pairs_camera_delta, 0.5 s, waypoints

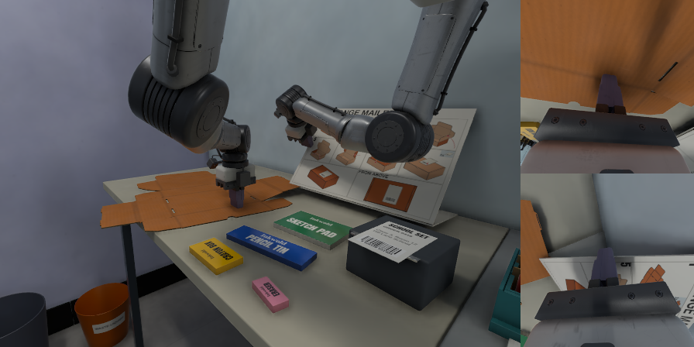R 157 -105 894, 37 59 72, 57 -75 33, 0. L -64 78 727, 1 97 26, 81 -16 57, 0. Base. Camera 260, 1 -97 -23

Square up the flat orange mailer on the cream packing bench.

R: position x=+17 y=+13 z=+8 rotation rx=+0.0 ry=-0.1 rz=-0.5 | L: position x=-11 y=+23 z=-15 rotation rx=-1.7 ry=-0.5 rz=+1.1 | base forward=+0 left=+0 turn_left=+0.0
